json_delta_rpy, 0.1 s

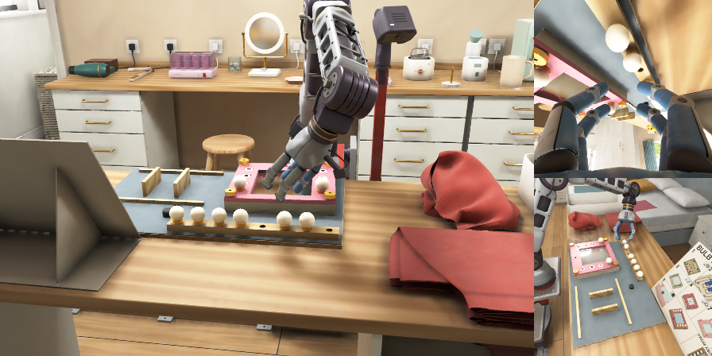R 830 -31 914, -27 -49 -83, 87 -49 0, 39, tips 19 -27 147, 18 28 146, -18 28 147, -18 -28 147. Base. Camera 1787 86 1314, -92 -15 -37, -15 99 -2

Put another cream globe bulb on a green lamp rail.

{"arm": {"position": {"x": 2.6, "y": -1.5, "z": -4.4}, "rotation": {"roll": -0.1, "pitch": 0.0, "yaw": -0.4}}}
